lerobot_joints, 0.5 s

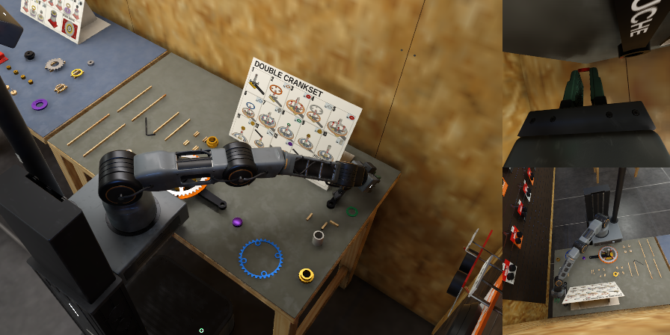R joints 45 85 31 47 24 120, 643 -502 48, 71 -29 -64, 38 93 0, 15. Torso joints 584. Base. Camera -363 -723 1273, 51 36 -78, 58 -82 0
{"j1.pos": 44.8, "j2.pos": 84.9, "j3.pos": 30.6, "j4.pos": 47.4, "j5.pos": 23.5, "j6.pos": 120.1, "grip.pos": 16, "t1.pos": 584.0, "forward.pos": 0.0, "left.pos": 0.0, "turn_left.pos": 0.0}

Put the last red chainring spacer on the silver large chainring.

{"j1.pos": 44.7, "j2.pos": 85.8, "j3.pos": 29.0, "j4.pos": 46.0, "j5.pos": 24.0, "j6.pos": 121.7, "grip.pos": 0, "t1.pos": 584.0, "forward.pos": -50.4, "left.pos": 0.0, "turn_left.pos": 0.0}
